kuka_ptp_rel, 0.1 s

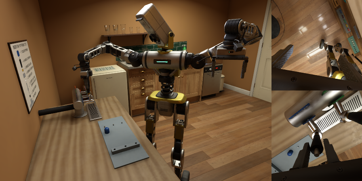R joints 45 113 -51 109 -76 81 -114, 272 -517 267, 0 0 -100, -91 -42 0, 33. L joints 1 119 19 108 124 -98 25, 331 374 423, 0 0 -100, 0 -100 0, 110. Torso joints 479. Base. Camera 1198 307 641, -85 -40 -34, -41 91 -5

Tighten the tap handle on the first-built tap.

R: GRIP(0.3)
